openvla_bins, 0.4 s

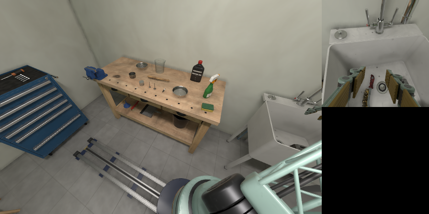R 1073 54 743, 41 23 88, 71 52 -47, 56. Base. Camera 1584, 0 -67 -74

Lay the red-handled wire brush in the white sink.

128 128 128 128 129 128 82 128 128 128
